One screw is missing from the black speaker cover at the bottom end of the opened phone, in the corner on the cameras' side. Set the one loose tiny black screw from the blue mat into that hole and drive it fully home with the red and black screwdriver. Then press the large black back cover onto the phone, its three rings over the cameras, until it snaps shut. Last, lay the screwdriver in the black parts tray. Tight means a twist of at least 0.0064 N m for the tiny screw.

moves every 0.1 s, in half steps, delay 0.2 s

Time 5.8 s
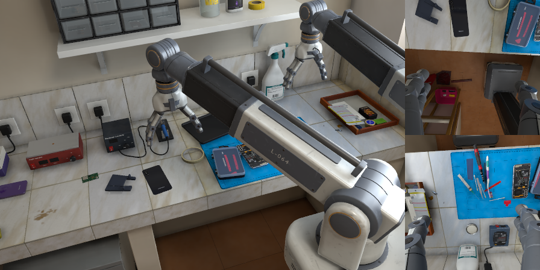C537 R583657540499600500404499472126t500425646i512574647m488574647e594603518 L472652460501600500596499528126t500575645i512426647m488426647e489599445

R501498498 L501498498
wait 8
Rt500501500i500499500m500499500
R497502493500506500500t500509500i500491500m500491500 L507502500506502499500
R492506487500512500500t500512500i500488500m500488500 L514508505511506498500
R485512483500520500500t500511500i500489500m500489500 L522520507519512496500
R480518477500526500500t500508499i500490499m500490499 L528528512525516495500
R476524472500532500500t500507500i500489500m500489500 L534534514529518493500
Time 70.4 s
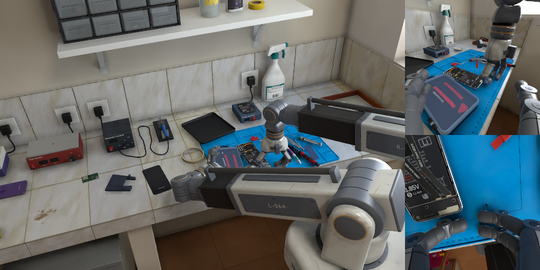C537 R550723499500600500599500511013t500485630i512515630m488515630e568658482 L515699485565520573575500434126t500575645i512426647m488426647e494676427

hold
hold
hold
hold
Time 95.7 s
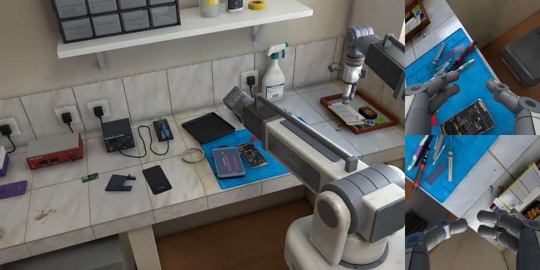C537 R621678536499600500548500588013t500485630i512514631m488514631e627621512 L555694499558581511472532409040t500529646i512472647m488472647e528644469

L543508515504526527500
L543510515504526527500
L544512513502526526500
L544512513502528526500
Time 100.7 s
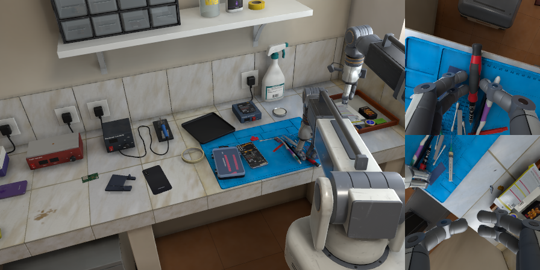C537 R621678536499600500548500588013t500485630i512514631m488514631e627621511 L584719509502600497413500451016t500519646i512484647m488488648e581654486

Lt500480491i500515494m500517492
Lt500480491i500514494m500518492
Li500514494
hold
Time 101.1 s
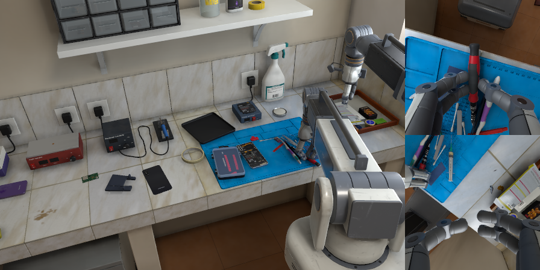C537 R621678536499600500548500588013t500485630i512514631m488514631e627621511 L584720509502600497413500451011t500516645i512487646m488490647e581654486

Lm500518491
hold
hold
hold
Rt500498502i500502502m500502502
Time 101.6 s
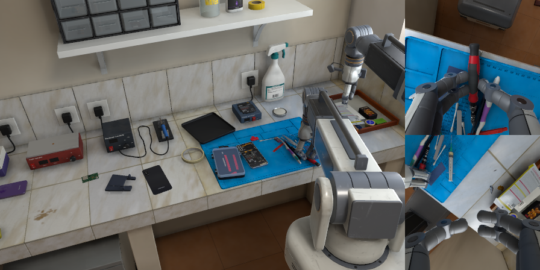C537 R621678536499600500548500588013t500485630i512514631m488514631e627621511 L584720509502600497413500451010t500516645i512488645m488490647e581654486

Rt500485512i500514512m500514512
Rt500466518i500536518m500536518
Rt500451514i500549514m500549514
Rt500457505i500545504m500545504
Rt500471498i500527498m500527498
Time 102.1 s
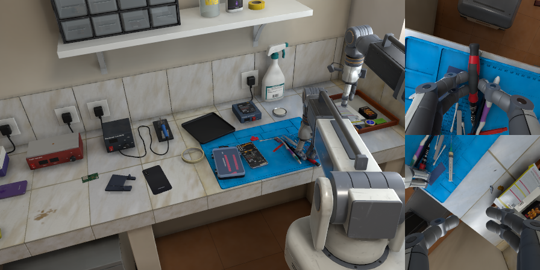C537 R621678536499600500548500588056t500463645i512536646m488537647e627621511 L584720509502600497413500451010t500516645i512488645m488490647e581654486

Rt500486497i500513497m500513497
Ri500505499
Ri500503500
hold
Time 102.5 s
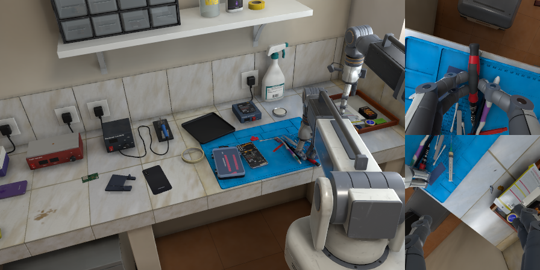C537 R621678536499600500548500588126t500426646i512572647m488572647e627621511 L584720509502600497413500451010t500516645i512488645m488490647e581654486

hold
hold
Rt500509500i500491500m500491500 L498484499
Rt500513500i500488500m500488500 L497466498498498499500
Rt500512500i500489500m500489500 L491442496498492492500
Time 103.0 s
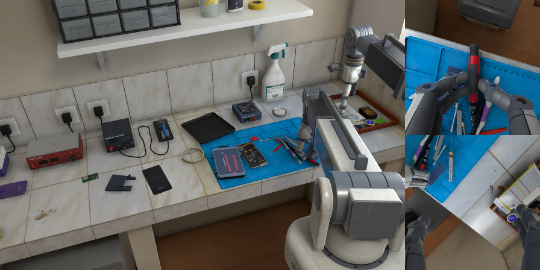C537 R621678536499600500548500588126t500425645i512574647m488573647e627621511 L584720509502600497413500451010t500516645i512488645m488490647e581654486

Rt500509500i500490500m500489500 L480430494497486483500
Rt500506500i500489500m500489500 L471442493497480476500
Rt500506500i500490500m500489500 L468460493497478472500
Rt500506500i500490500m500489500 L466472494497476472500
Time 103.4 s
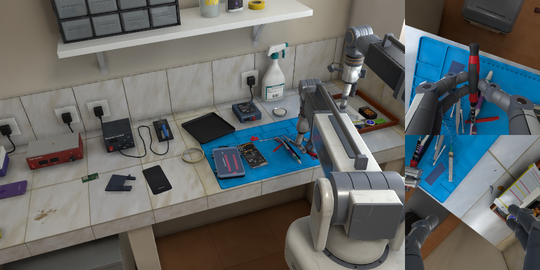C537 R621678536499600500548500588107t500438646i512562647m488561647e627621511 L583711509506600496415503447010t500516645i512488645m488490647e576646486

Rt500506500i500489500m500489500 L467476492496476471500
Rt500507500i500489500m500489500 L467480492496476471500
Rt500508500i500489500m500488500 L467480492496474471500
Rt500509500i500489500m500488500 L465480491496474471500
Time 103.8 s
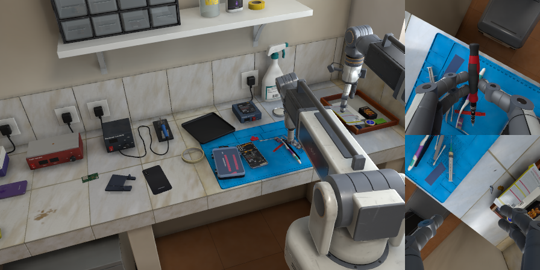C537 R621678536499600500548500588085t500446646i512548647m488547647e627621511 L576703507529596496429519432010t500516645i512488645m488490647e561643485

Rt500509500i500488500m500488500 L465480491497476472500
Rt500508500i500488500m500488500 L467482492497476472500
Rt500509500i500493500m500494500 L468484490496476471500
Rt500512500i500494500m500495500 L468484490496476471500
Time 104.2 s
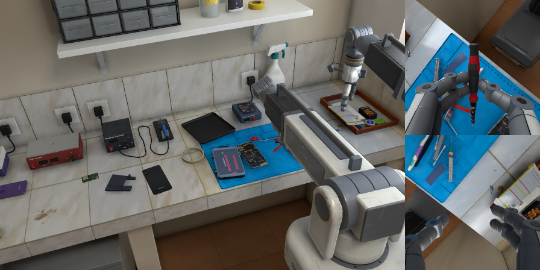C537 R620678536499600500548500588062t500456646i512535647m488533647e627621511 L569699506549587501448531420010t500516645i512488645m488490647e545644481

Rt500512500 L468484490497476472500
Rt500501499i500497499m500497499 L468486490497476472500
R499498497t500504499i500494499m500495499 L468488490496476471500
R487494494i500498500m500499500 L467488492496476471500
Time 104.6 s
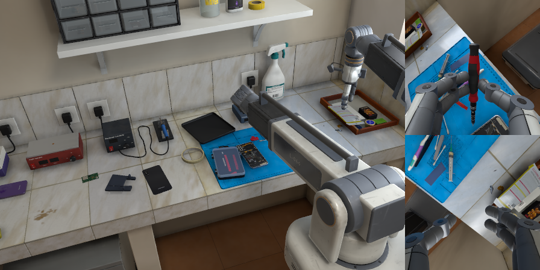C537 R620678536499600500548500588041t500468646i512527647m488526647e627621511 L563695505566575510470537412010t500516645i512488645m488490647e532647476

R469490489t500507499i500497499m500498499 L470490491496476471500
R441484480t500506499i500497499m500498499 L470490491497474472500
R421480473t500499500i500501500m500501500 L468492490497474472500
R408476469t500500501i500503501m500503501 L469494489497476472500
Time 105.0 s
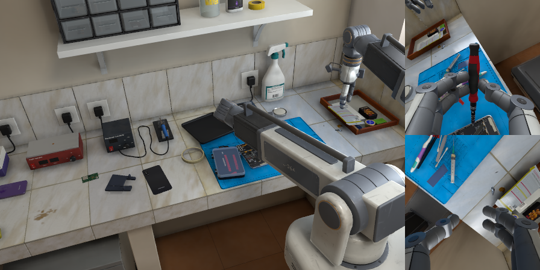C537 R619678535499600500548500588035t500471645i512523647m488523646e624621511 L557693504576562519492538408010t500516645i512488645m488490647e520653469

R401476467 L471494490496476471500
R400476466500500500500 L471494490496476471500
R400474466 L470496491496476471500
R400474466 L470496491497476472500
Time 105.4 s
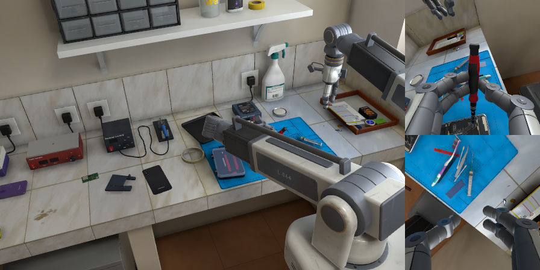C537 R601674530500600500548500588034t500473645i512524647m488524646e608617506 L550692502583545532517535408010t500516645i512488645m488490647e512660461

R400476466 L472498491497474472500
R401478464 L473498489497474472500
R401478464 L471498490496476471500
R402484463 L471500490496476471500
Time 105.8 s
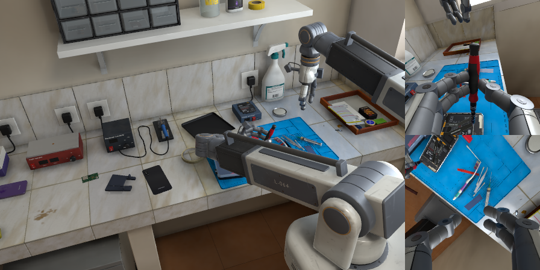C537 R577669522500600500548500588034t500474645i512525647m488525647e590613501 L543691501583526549543525413010t500516645i512488645m488490647e507667453

R403492458 L472500491497476472500
R404500452 L474498492496476473500
R408508447 L478500493497478476500
R414514449 L483500493498484482500
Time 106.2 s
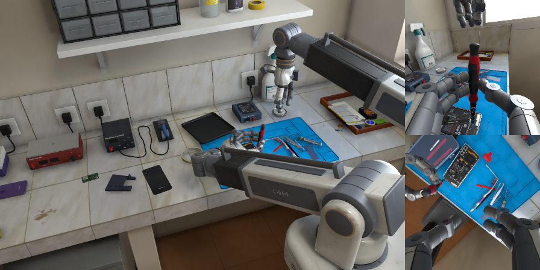C537 R556666514500600500548500588034t500474645i512525647m488525647e572611495 L536691500577510563562512422010t500516645i512488645m488490647e505675445

R423518453 L489498495499490487500
R443514464 L497496498500494493500
R464508475 L501498498
R483502486
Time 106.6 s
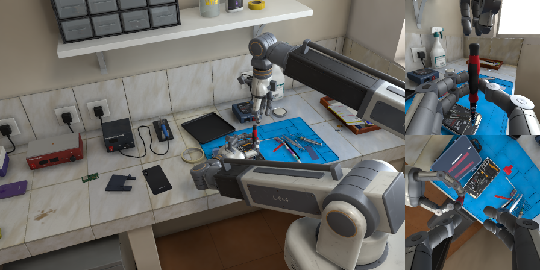C537 R537669503500600500548500588034t500474645i512525647m488525647e556613487 L532691499570501572572501430010t500516645i512488645m488490647e506680439

hold
hold
hold
R503496499
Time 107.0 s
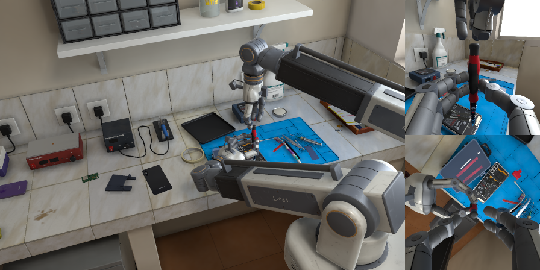C537 R532670500500600500548500588034t500474645i512525647m488525647e551614484 L532691499569500572572500431010t500516645i512488645m488490647e506680439

hold
R504496501 L503496499
L504496501
hold
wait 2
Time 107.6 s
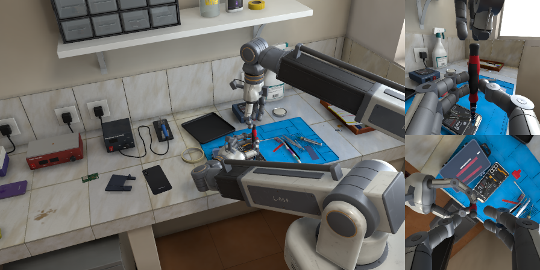C537 R532670500500600500548500588034t500474645i512525647m488525647e551614485 L532691499569500572572500431010t500516645i512488645m488490647e506680439

R504508498499500497500t500502500i500498500m500498500
R504520498498500496500t500505499i500495499m500496499
R502532497496500495500t500502500i500498500m500499500
R502538497496500495500
R502534497
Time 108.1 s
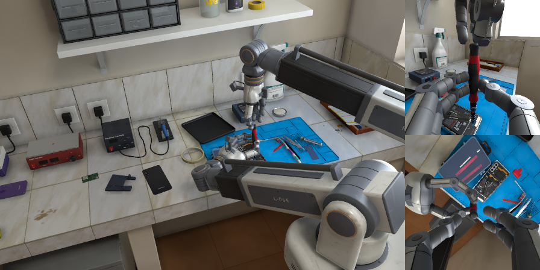C537 R532672500501600499548500588031t500476645i512524647m488523646e551616485 L532691499569500572572500431010t500516645i512488645m488490647e506680439

R504524498t500499500
R504512498
hold
hold
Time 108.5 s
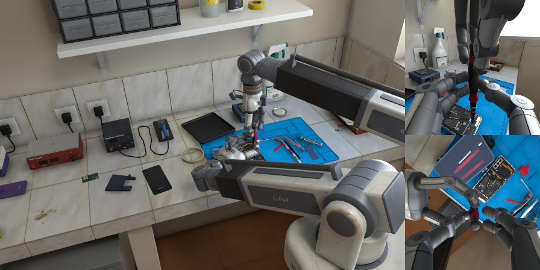C537 R533679500504600497548501588029t500477645i512523647m488523647e550622485 L532691499569500572572500431010t500516645i512488645m488490647e506680439

Rt500504500i500495500m500496500
Rm500495500
Rt500504500i500494500m500495500
Rt500504500i500494500m500495500
Rt500504500i500494500m500495500
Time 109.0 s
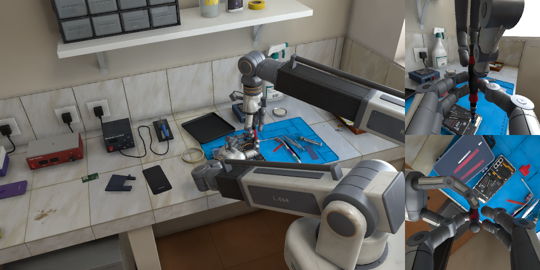C537 R533680500504600497548501588025t500478645i512520647m488521647e550623485 L532691499569500572572500431010t500516645i512488645m488490647e506680439

Rt500504500i500494500m500495500
Rt500504500i500494500m500495500
Rt500504500i500499499m500495500
Rt500504500i500500499m500495500
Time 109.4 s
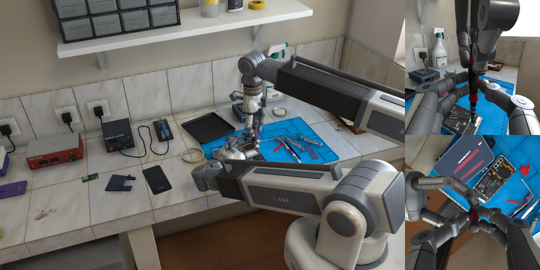C537 R533680500504600497548501588015t500483645i512514647m488515647e550623485 L532691499569500572572500431010t500516645i512488645m488490647e506680439

Rt500499500m500495500
Rm500497500
Rt500503499i500496499m500498499
Rt500508497i500494498m500496497
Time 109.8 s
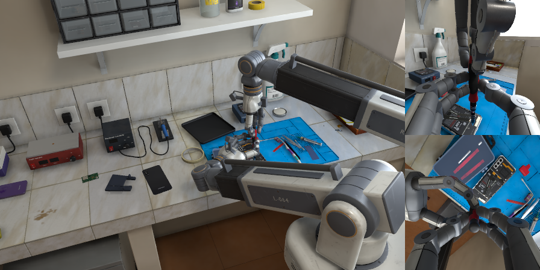C537 R533680500504600497548501588010t500486646i512514647m488511647e550623485 L532691499569500572572500431010t500516645i512488645m488490647e506680439

Rt500505499i500496499m500498499
Rt500504499i500496499m500497499
Rt500505498i500495498m500496498
Rm500495498
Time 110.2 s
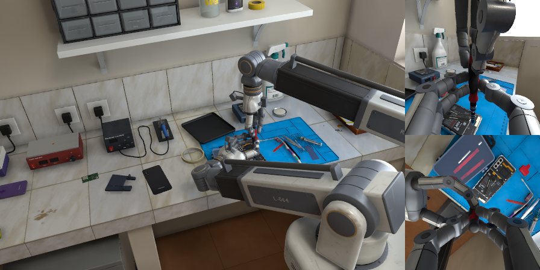C537 R533680500504600497548501588008t500486645i512513647m488510647e550623485 L532691499569500572572500431010t500516645i512488645m488490647e506680439

Rt500506498i500494498
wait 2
Ri500494498
R501498498m500495498
Rt500506498
Rt500507497
hold
R501498498i500493497
hold
Rm500494498 Lt500490496i500507497m500509496
Lt500501500i500501500m500501500
Rt500507497 Lt500502500i500499500m500499500
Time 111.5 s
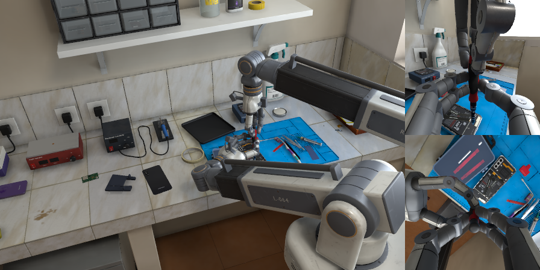C537 R533680500504600497548501588007t500487645i512512646m488510646e550623485 L532691499569500572572500431010t500516645i512488645m488490647e506680439

Lt500502500i500497500m500497500
Lt500503500i500496500m500496500
Rt500508497 Lt500508500i500491500m500488499
Lt500515501i500485501m500482500
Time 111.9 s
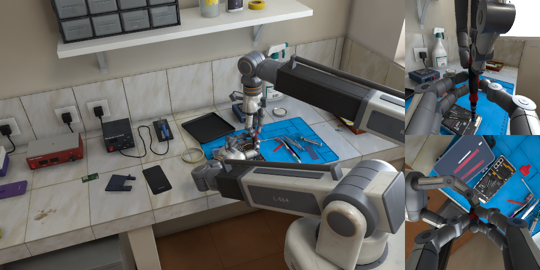C537 R533680500504600497548501588007t500487645i512512646m488509646e550623485 L532691499569500572572500431015t500519645i512485646m488488647e506680439

Lt500510501
Lt500506500m500490500
hold
hold
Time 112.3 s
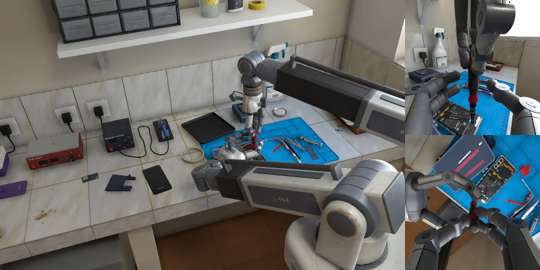C537 R533680500504600497548501588007t500487645i512512646m488509646e550623485 L532691499569500572572500431042t500531646i512472647m488472647e506680439

hold
L496498492t500508500i500491500m500492500
L485498480t500513500i500487500m500488500
L469504464499500502500
L454516447494500506500m500493500
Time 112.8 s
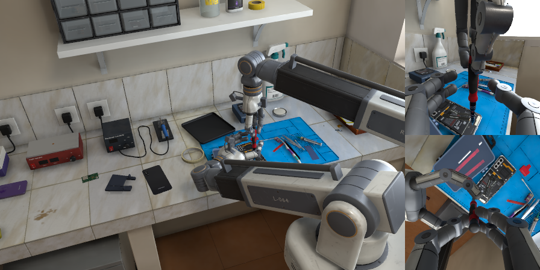C537 R533680500504600497548501588007t500487645i512512646m488509646e550623485 L531691498569500572572500431051t500535645i512467647m488466647e506680439

R501498498499474502500 L454538447488498511500
R501500498498430503500 L469564460482496517500
R501502498498398503500 L485570475480496518500
R503502499498386503500 L493554486485498514500
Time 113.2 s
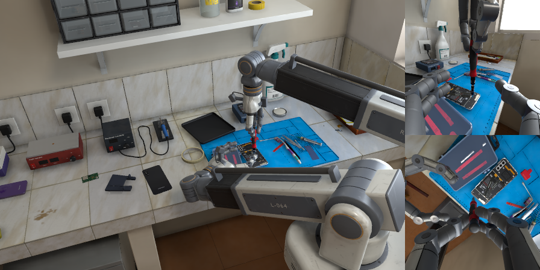C537 R533681500503600497536501593007t500487645i512512646m488509646e550623485 L522697488568508573573500432069t500544645i512458647m488458647e499681431

R503502499497384505500 L497530493492498509500
R503502499498384506500 L499510497
R501502498499382504500
R501502498501382503500 L503498499499500502500
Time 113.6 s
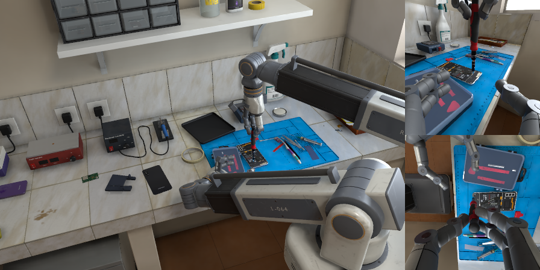C537 R533682500502600498456503590007t500487645i512512646m488509646e551624485 L521708486565520573575500433069t500544645i512458647m488457647e499684428

R500502500499384502500
R503502499499384502500
R503502499501384503500 L501496498
R501504498499384502500
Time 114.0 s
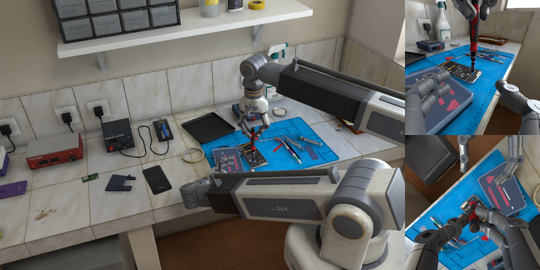C537 R532683500501600499403501526007t500487645i512512646m488509646e551625484 L521708486565521573575500434069t500544645i512458647m488457647e499683428

R500502500500384500500
R500502500500384500500
R501502498500382500500
R503502499498382499500
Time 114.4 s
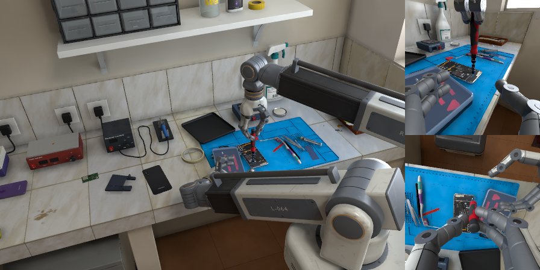C537 R532684500500600500416500445007t500487645i512512646m488509646e552626484 L521708486565521573575500434069t500544645i512458647m488457647e499683428

R503502499498384499500
R503502499500384500500
R501502498499384502500
R501502498499384502500
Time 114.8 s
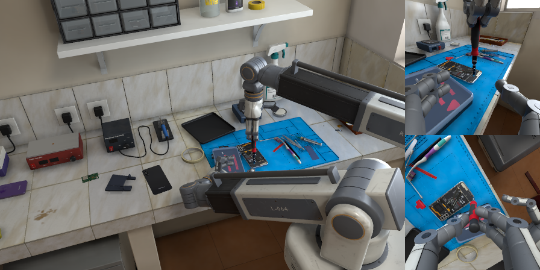C537 R532685500500600500476500403007t500487645i512512646m488509646e551627484 L521708486565521573575500434069t500544645i512458647m488457647e499683428

R500502500500408500500
R500500500500454500500
R501498498500488500500
R503496499
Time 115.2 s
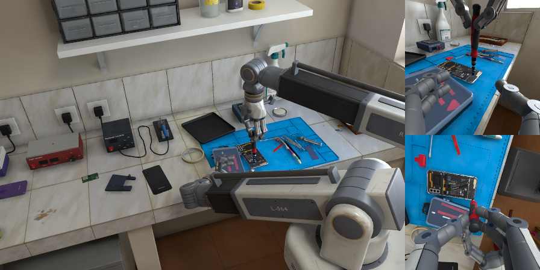C537 R532686500500600500555500416007t500487645i512512646m488509646e552627484 L521708486565521573575500434069t500544645i512458647m488457647e499683428

hold
R500498500
R496500499500500500500
R496502499
hold
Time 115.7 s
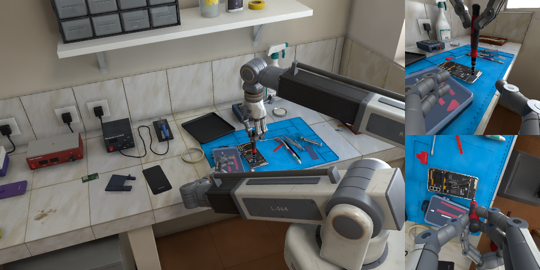C537 R532686500500600500556500417007t500487645i512512646m488509646e551627484 L521708486565521573575500434069t500544645i512458647m488457647e499683428

R501500498
R501498498
hold
hold
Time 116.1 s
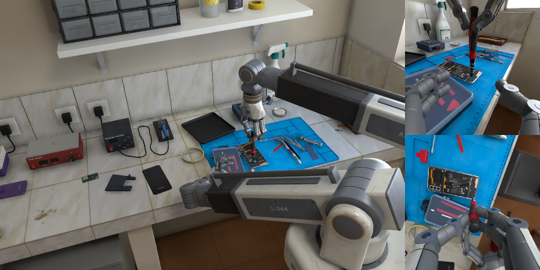C537 R531687500500600500556500417007t500487645i512512646m488509646e551628484 L521708486565521573575500433069t500544645i512458647m488457647e499683428

hold
R500498500
R500500500i500492497m500496498
R501504498
R501504498
R503502499
hold
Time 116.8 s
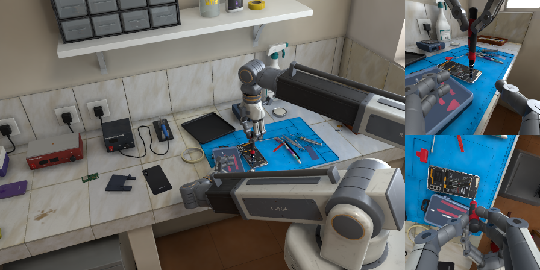C537 R531687500500600500556500417007t500487645i512512646m488510646e550629484 L521708486565521573575500434069t500544645i512458647m488457647e499683428

hold
R501500498
hold
R501500498500508500500
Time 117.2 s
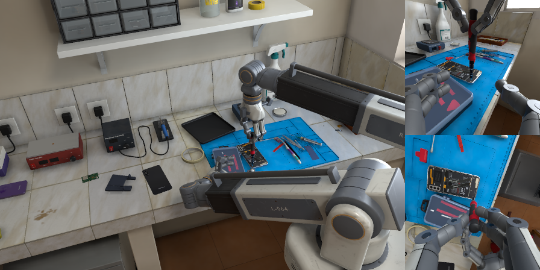C537 R531688500500600500556500417006t500487645i512512646m488510646e550629484 L521708486565521573575500434069t500544645i512458647m488457647e499683428

R502500501500548500500
R503500502500592500500
R505500503502616501500
R505500503502622501500
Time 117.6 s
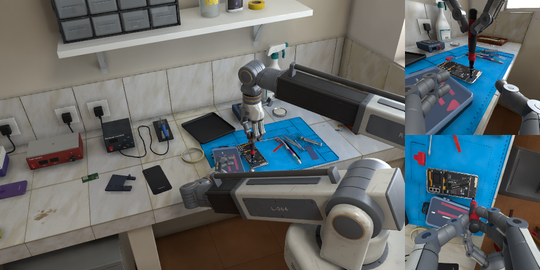C537 R531688500500600500544500410007t500487645i512512646m488510646e550629484 L521708486565521573575500433069t500544645i512458647m488457647e499683428

R504500501500622500500
R504500501500622500500
R507500500500622500500
R507500500500622500500
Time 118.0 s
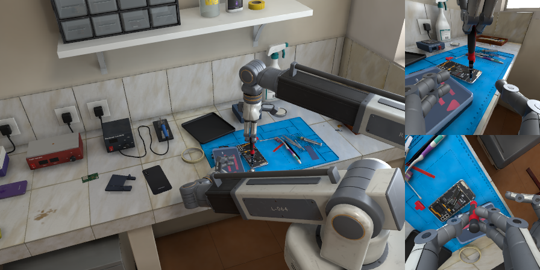C537 R531688501500600500462500408006t500487645i512512646m488510646e551629485 L521708486565521573575500434069t500544645i512458647m488457647e499683428

R506500499500622500500
R507500497501622498500
R505500496503622499500
R505500496502622501500
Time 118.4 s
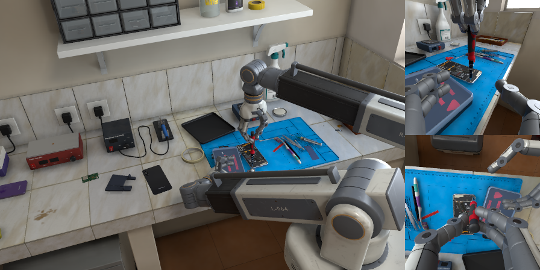C537 R532688501500600500405500470006t500487645i512512646m488510646e551629485 L521708486565521573575500433069t500544645i512458647m488457647e499683428

R503500495502622501500
R503500495500622500500
R502500494500622500500
R502500497500622500500
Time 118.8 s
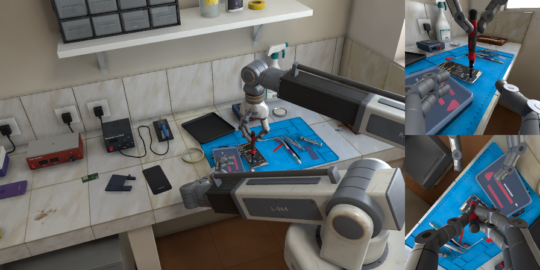C537 R533688501500600500416500555006t500487645i512512646m488510646e552629484 L521708486565521573575500433069t500544645i512458647m488457647e499683428

R501500496502622501500
R501500496502622501500
R499500494500622500500
R498500496500622500500
